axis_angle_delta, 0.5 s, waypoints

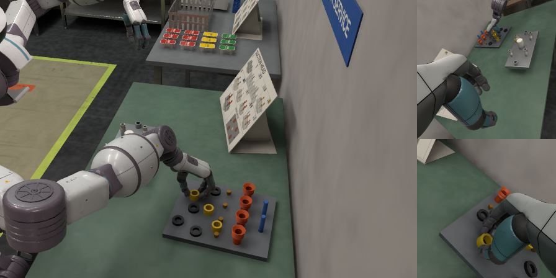R 786 22 45, 0 0 -100, 98 18 0, 23, tips 21 35 153, 34 77 154, 8 79 154. L 452 578 303, 0 0 -100, -71 71 0, 50, tips 21 -23 153, 30 -93 155, 6 -94 154. Base. Camera 888 -952 981, -6 81 -59, 99 12 6

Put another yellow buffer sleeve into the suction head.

right position: -2.0 0.8 4.5; rotation: 0.05 -0.10 -0.99 0.5; gripper: 0.6; thumb: 0.1 1.7 -0.4; index: -0.2 -0.9 -0.2; middle: 0.0 -0.9 -0.3
left position: 0.0 0.0 0.0; gripper: 4.9; thumb: 0.0 0.0 0.0; index: 0.0 0.0 0.0; middle: 0.0 0.0 0.0
base: 0.0 0.0 0.0
